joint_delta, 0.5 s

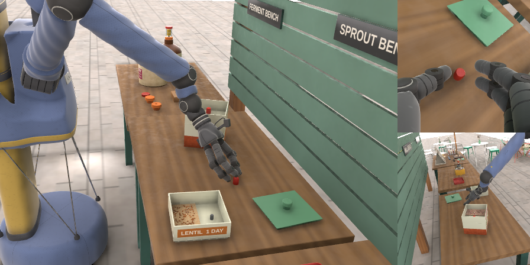R joints -18 132 -7 116 -50 -24 -105, 689 -771 43, 43 -60 -68, -64 -73 24, 37, tips 0 -31 179, 15 26 178, -15 30 178. Torso joints 443. Base. Camera 290 -1808 706, 23 87 -43, 97 -24 4

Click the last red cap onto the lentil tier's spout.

R388529652259280900696503t500497498i500500500m500500500 B500500500
